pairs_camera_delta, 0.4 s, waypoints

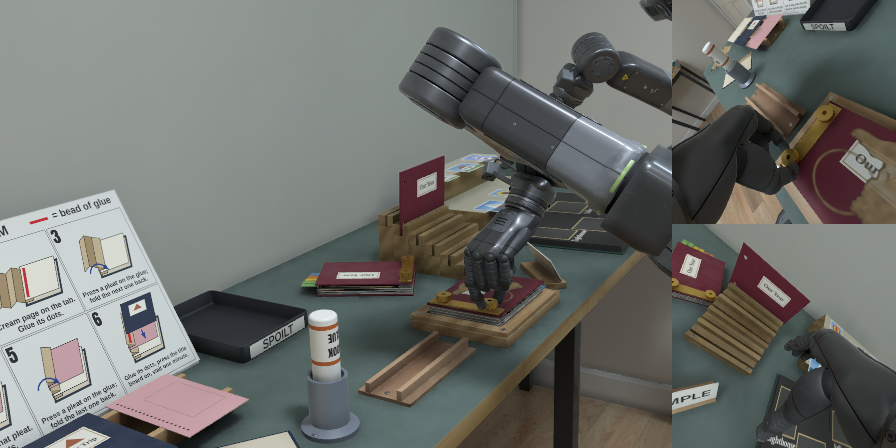R 375 -112 1491, 6 96 26, -82 -10 57, 96, tips 15 -12 123, 21 106 124, 4 106 125, -13 107 122, -28 104 102. L 231 111 1187, 6 96 27, 83 -20 52, 9, tips 16 -30 124, 15 -63 125, 7 -45 62, -11 -43 56, -22 -42 51. Base. Camera 495, -6 -96 -26

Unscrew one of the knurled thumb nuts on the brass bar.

R: position x=+0 y=+0 z=+0 | L: position x=+0 y=+0 z=-1 rotation rx=-0.3 ry=-2.1 rz=-0.6 grip=-9 thumb thumb_x=+0 thumb_y=-13 thumb_z=-3 index index_x=+2 index_y=+13 index_z=-4 middle middle_x=+0 middle_y=+0 middle_z=+0 ring ring_x=+1 ring_y=+0 ring_z=+1 little little_x=+1 little_y=+1 little_z=+1 | base forward=+0 left=+0 turn_left=+0.0
